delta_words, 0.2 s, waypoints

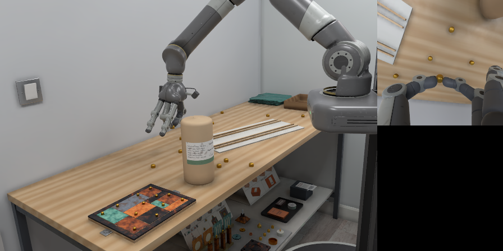R -85 390 1335, -12 99 -1, -50 -7 -87, 10, tips 0 -18 158, 30 115 165, 0 15 160, -30 116 164. Base. Camera 510, -2 28 96, 100 5 0

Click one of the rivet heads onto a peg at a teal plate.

R left 28 up 2 near 57 ccw 1 close 3t500501500i500505496m500499499r500500499 B500500500
